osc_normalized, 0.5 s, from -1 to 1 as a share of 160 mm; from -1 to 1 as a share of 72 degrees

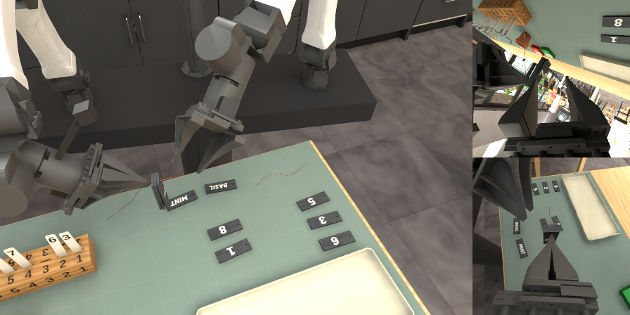R 440 -116 195, 8 79 -61, 99 -12 -2, 0. L 392 -43 176, 69 -48 -54, 16 83 -54, 46. Camera 812 -21 666, -65 10 -76, 15 99 0

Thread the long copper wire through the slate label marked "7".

[0.000, 0.000, 0.000, 0.000, 0.000, 0.000, 1.00, -0.059, -0.176, 0.013, 0.145, -0.380, 0.062, -0.22]
